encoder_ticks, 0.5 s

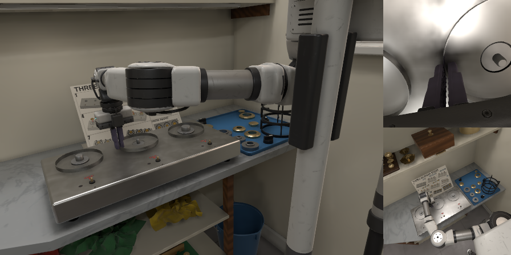R joints -82 95 95 86 84 86 -7, 686 357 921, -1 -1 -100, 6 -100 1, 5. Torso joints 663. Base. Camera -146 518 1269, 83 -44 -35, -48 -87 -6
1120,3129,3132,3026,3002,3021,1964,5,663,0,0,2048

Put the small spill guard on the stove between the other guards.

1120,3125,3135,3026,3006,3017,1964,17,663,0,0,2048
